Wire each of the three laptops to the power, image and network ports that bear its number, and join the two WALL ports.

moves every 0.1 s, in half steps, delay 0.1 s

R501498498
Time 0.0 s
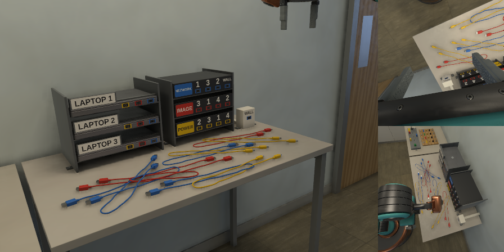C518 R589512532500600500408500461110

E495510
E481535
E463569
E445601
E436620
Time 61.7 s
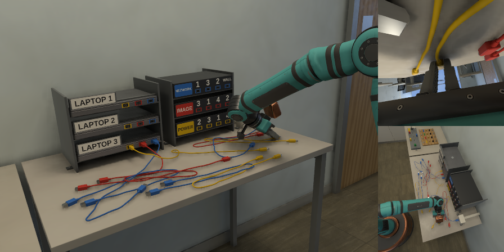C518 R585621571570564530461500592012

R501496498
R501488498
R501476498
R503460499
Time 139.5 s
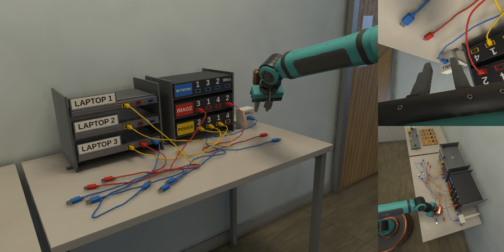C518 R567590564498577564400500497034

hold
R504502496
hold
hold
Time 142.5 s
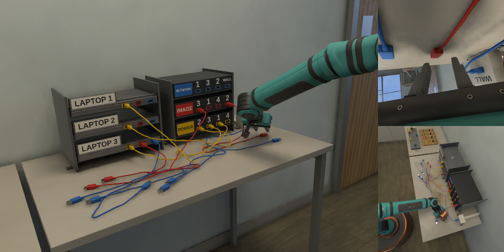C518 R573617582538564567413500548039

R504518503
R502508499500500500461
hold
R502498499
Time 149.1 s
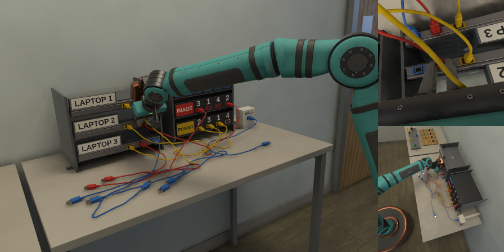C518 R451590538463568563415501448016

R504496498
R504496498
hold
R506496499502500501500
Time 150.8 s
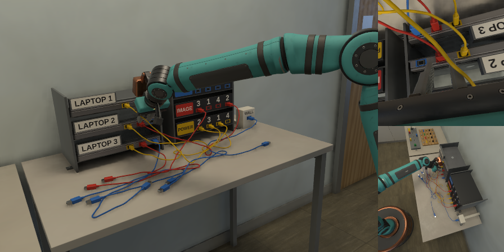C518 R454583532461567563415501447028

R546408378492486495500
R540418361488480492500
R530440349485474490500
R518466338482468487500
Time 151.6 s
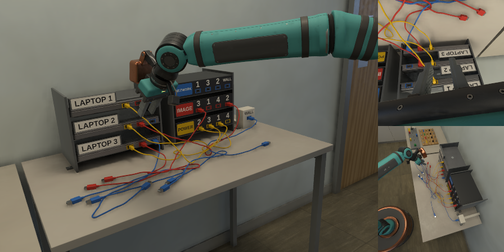C518 R462569488456580541432501426031

R489532417485472486500
R491524443490480490500
R495514466493486493500
hold
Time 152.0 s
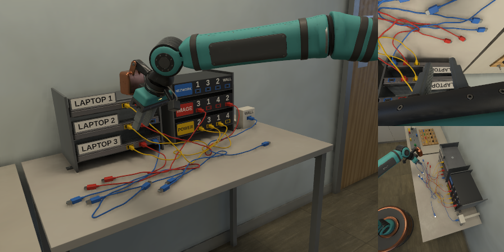C518 R460574475457586529444500417031

hold
hold
hold
R497502502502494503500
R489510509504488507500
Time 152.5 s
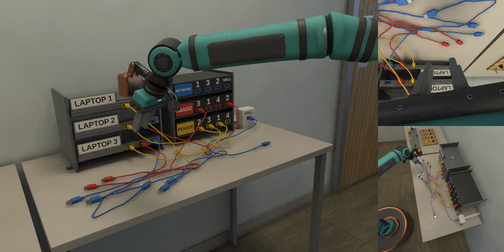C518 R459575474458586527446500416031

R473528524507474512500
R457544537509464518500
R441564549511454524500
R431576554510450529500
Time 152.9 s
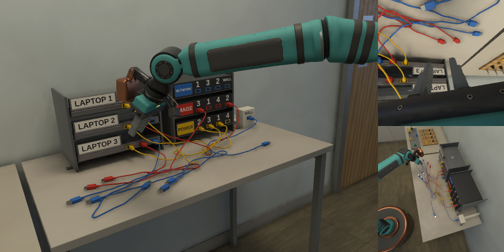C518 R454580478449583523459500409031

R429582558508450529500
R432586554507452527500
R438586547504458526500
R444584539504464524500
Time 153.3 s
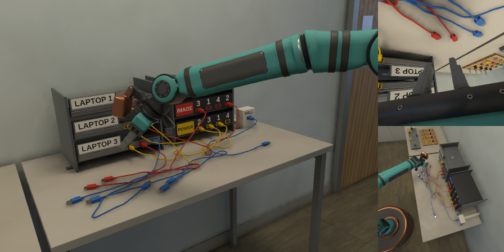C518 R443593486433573510485500401031

R455578530502470520500
R463572519501476516500
R474556511500484510500
R484542504
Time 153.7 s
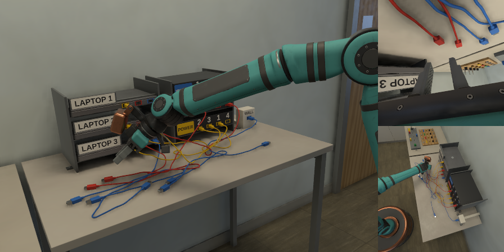C518 R435606491425566499501500400031

R492524500500496502500
hold
hold
hold
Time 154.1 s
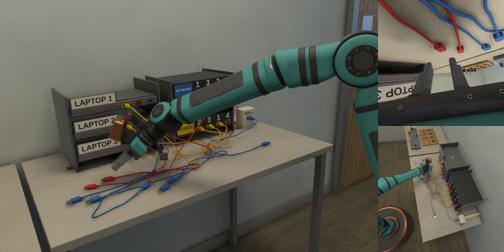C518 R433611491424565497504500400031

R486512497
R470528499500502498500
R464542498
R470546499
R484538497
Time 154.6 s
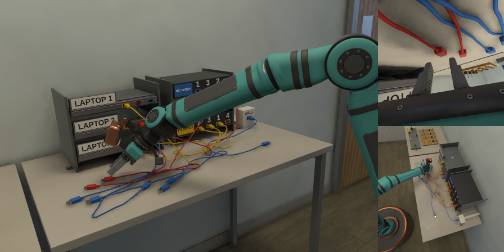C518 R429616491424565497503500400031

R494528498
hold
R502506498500500500469
R502500498
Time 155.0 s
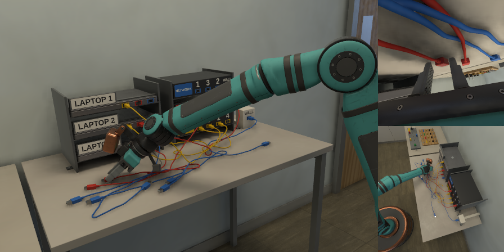C518 R427621491424565497503500400031

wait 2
R502496500
R502488500
R502476500
R502458500
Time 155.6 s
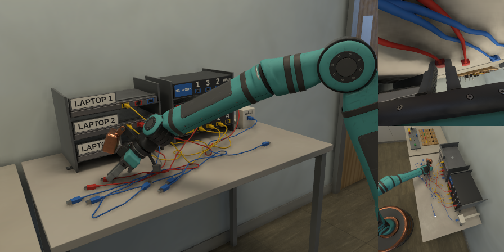C518 R427621491424565497503500400016

R502446498
R502446498
R502456498
R502472500
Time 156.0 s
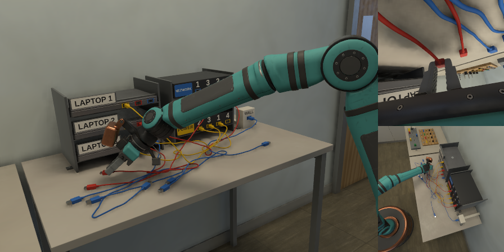C518 R427614491424565497503500400016

hold
hold
hold
hold
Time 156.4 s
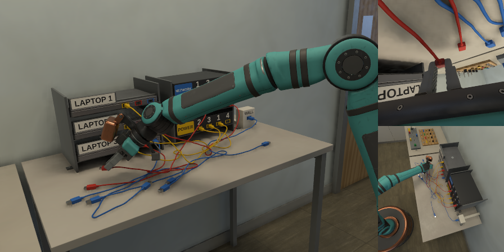C518 R427611491424565497503500400016

R504478498
R506456498500504500500
R516420499500510500500
R528392499500520500500
R544370503500530500500
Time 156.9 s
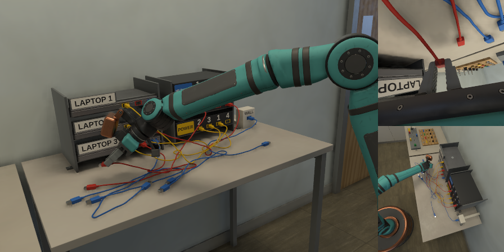C518 R428606491425566499502500400016

R556358508500538502500
R569360517502544502500
R577366526502550502500
R582378541502556502500
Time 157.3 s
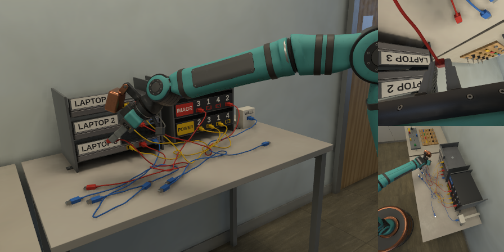C518 R435586492425565512484500401016

R583390559500562502500
R581408584501568502500
R576428607501572502500
R562460628503572501500
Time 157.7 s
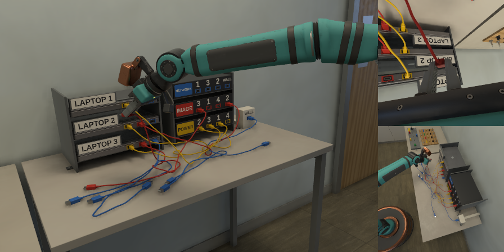C518 R448568500432565535454500411016

R546486640503568501500
R523510631503558500500
R505524615501546499500
R494528583501530498500
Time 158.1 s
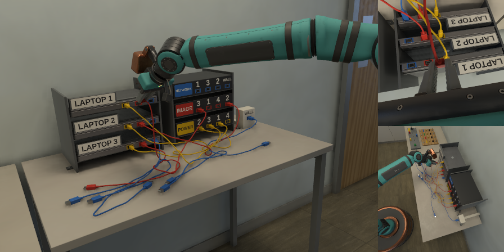C518 R456563521449564558425500434016

R490526555501518498500
R492518531
hold
hold
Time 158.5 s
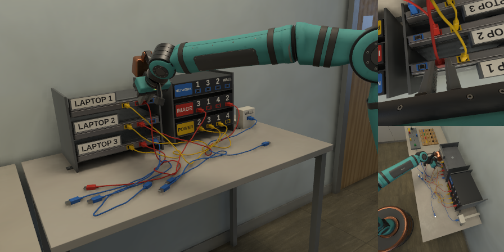C518 R455568532458564564416501445016

hold
hold
R499506504
R496510509
R494512513
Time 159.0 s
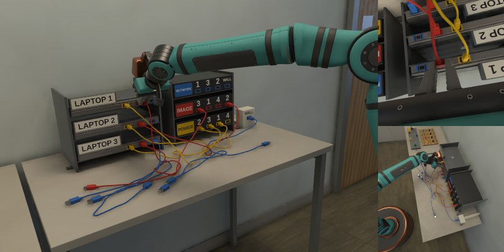C518 R454569533458564565416501445016

R493506514
R493500514501500503500
R492496516
R492496516
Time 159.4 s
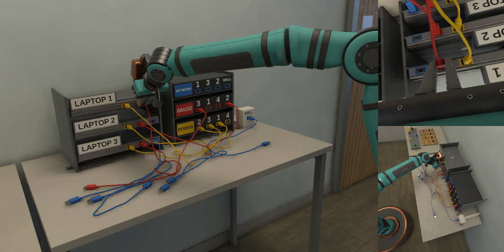C518 R453570536458564565416500445016

R491496518
R490496520
R487498523
R490498520
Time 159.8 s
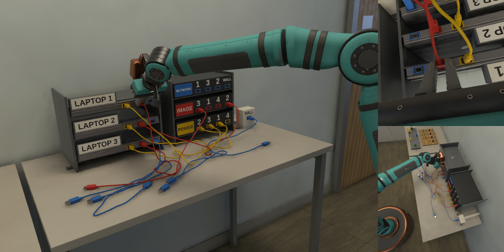C518 R451570538458564564416500445016

hold
R497498508503500502500
R501498503
R503498499
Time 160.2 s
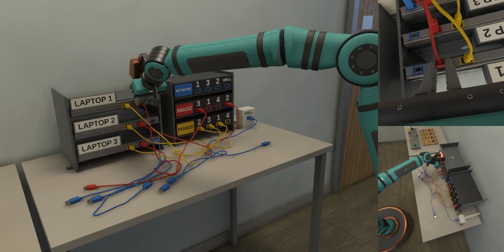C518 R451570538459565564416500445016

R504498498
R504498498
hold
hold
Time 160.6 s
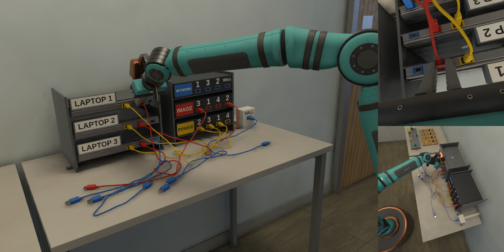C518 R451570538458564565416500445016

R506496499500500500512
hold
R504496498
hold
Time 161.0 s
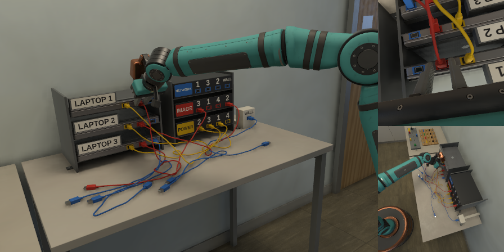C518 R451570538458564565416500445028

R504490493
R511478483
R520462463498498499503
R530446436495494497500
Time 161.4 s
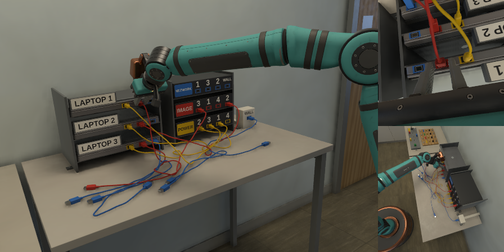C518 R452569537458564565416500445028

R535444403492490495500
R534454374487484491500
R527478351485478487500
R516504337482472484500
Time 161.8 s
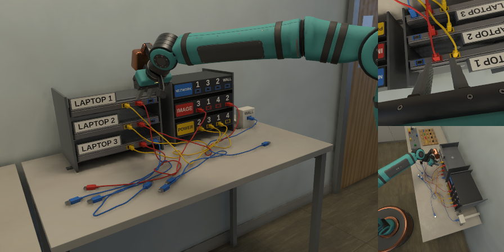C518 R457561522456568559419500441031

R507530336481470483500
R499550338478470482500
R493562346478470480500
R491568357479470479500
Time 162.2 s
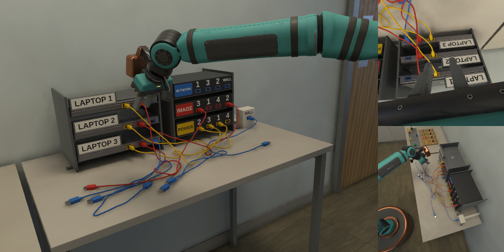C518 R457566496455577545430500429031

R492566375482472481500
R493558395484474482500
R495544420489480486500
R496530445492484489500
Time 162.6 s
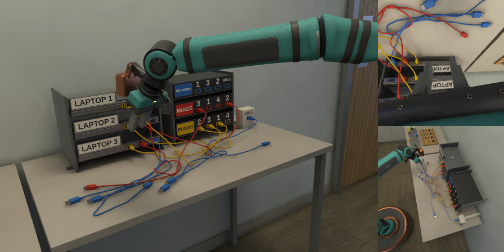C518 R456576476458585531441500419031

R499518467494490492500
R500508483
hold
hold
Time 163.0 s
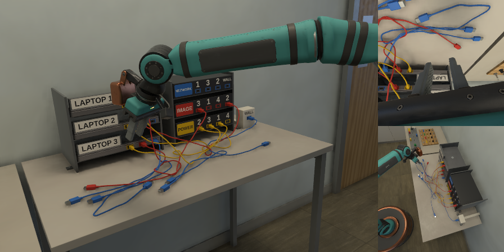C518 R455580471460588526446500416031

hold
R498498501502494503497
R492502505504486507500
R475506513506472513500
R459514520507458519500
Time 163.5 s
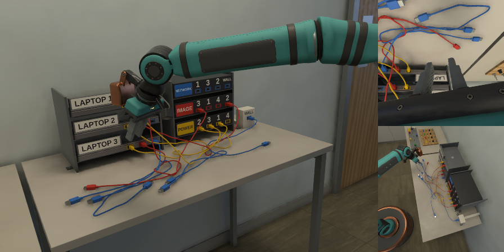C518 R455580471459588525448500414028

R442522528509446525500
R433528532510440531500
R431534531508438531500
R432538530505442532500
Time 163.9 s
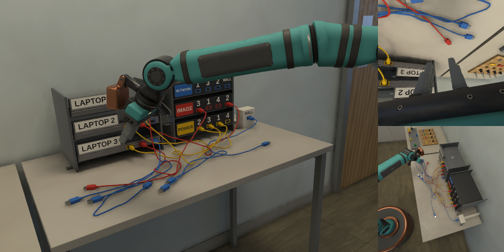C518 R446583475444581516472500404028

R436544527502446530500
R440550523501452528500
R451554516501460524500
R462554509499470518500
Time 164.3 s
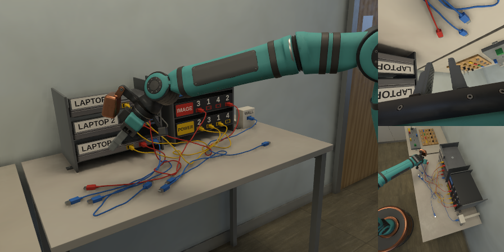C518 R435591479429571498503499400028

R474548504499480512500
R484538500499488508500
R492522497
hold
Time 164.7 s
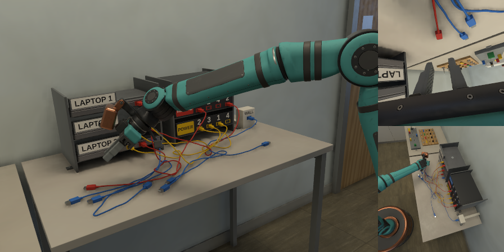C518 R430599481425565487517500401028

hold
R502498498
hold
hold
R491510496500502500500
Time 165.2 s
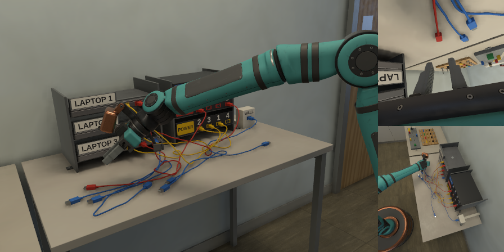C518 R429601480424564486518500402028

R477524494500506500500
R463542489500508500500
R455554488500510500500
R457560487500510500500
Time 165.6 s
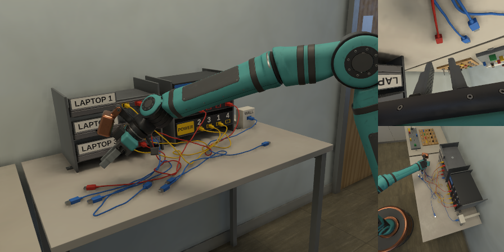C518 R426604480424564488516500401028

R459562490500510500500
R467556492
R475552493
R484540496
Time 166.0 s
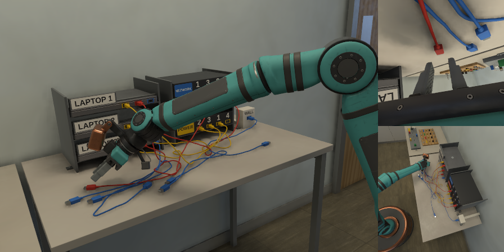C518 R419615478424565492510500401028

R492530499
R498516500
R502506500500500502472
hold
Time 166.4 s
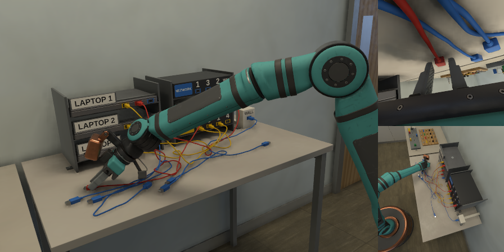C518 R417621478424564492510500401028

hold
hold
R502494498
R502486498
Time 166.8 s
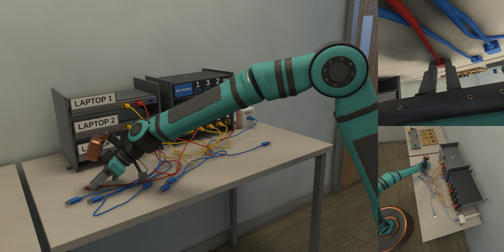C518 R417621478423564492510500400016

R502474498
R502458500
R502448500
R502448500
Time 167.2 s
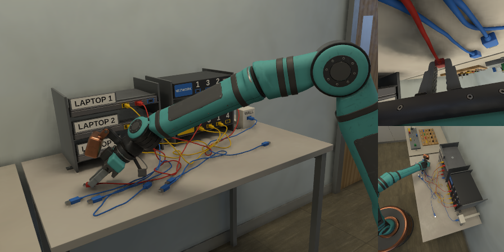C518 R417617478423564492510500401016

R502456498
R502470498
hold
hold
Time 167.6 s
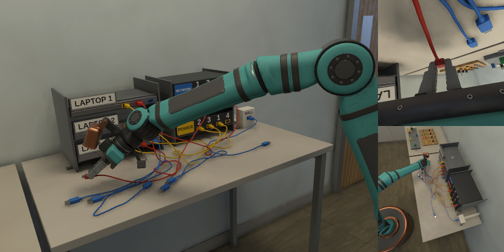C518 R417611478424564492510500401016

hold
R510482499500502500500
R520466500500506500500
R548444501500514500500
R580430503502520500500
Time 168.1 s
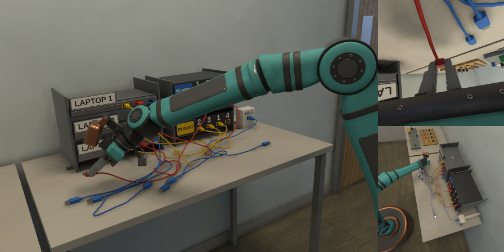C518 R418609478423564493508500400016

R612420510502528500500
R635418518502532500500
R648422529500534500500
R656428540500534500500
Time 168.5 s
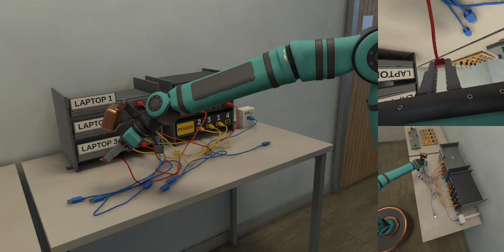C518 R435597480423564505494500400016

R657434551500534500500
R655440560500534500500
R653448572500536498500
R652454582502536498500
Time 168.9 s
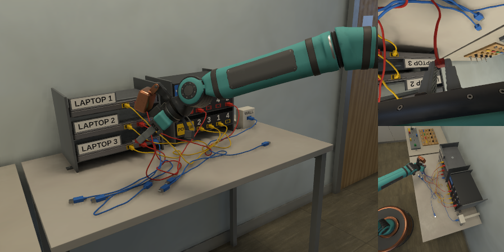C518 R460587488425563519475499403016

R648460594501536498500
R644462604502536499500
R638470614500536500500
R633476623500536500500
